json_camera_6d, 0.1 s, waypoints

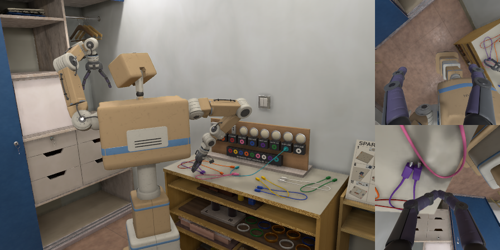R 42 283 1847, -36 82 44, -53 21 -82, 0, tips 0 -4 146, 0 5 148. L -521 -220 1683, 1 93 37, 95 -12 28, 126, tips 0 75 146, 0 -74 147. Base. Camera 741, -5 -97 -23
{"right": {"position": [0.042, 0.283, 1.847], "rotation": [0.768, 0.529, -0.361, -0.530, 0.206, -0.823], "gripper": 0.000, "thumb": [0.000, -0.004, 0.146], "index": [0.000, 0.005, 0.148]}, "left": {"position": [-0.521, -0.220, 1.683], "rotation": [-0.305, -0.354, 0.884, 0.952, -0.119, 0.281], "gripper": 0.126, "thumb": [0.000, 0.075, 0.146], "index": [0.000, -0.074, 0.147]}, "base": [0.000, 0.000, 0.000]}

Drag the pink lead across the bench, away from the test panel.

{"right": {"position": [0.111, 0.253, 1.829], "rotation": [0.844, 0.493, -0.212, -0.362, 0.233, -0.903], "gripper": 0.016, "thumb": [0.000, -0.025, 0.146], "index": [0.000, 0.025, 0.146]}, "left": {"position": [-0.521, -0.220, 1.682], "rotation": [-0.305, -0.355, 0.884, 0.952, -0.121, 0.280], "gripper": 0.126, "thumb": [0.000, 0.075, 0.146], "index": [0.000, -0.074, 0.147]}, "base": [0.000, 0.000, 0.000]}
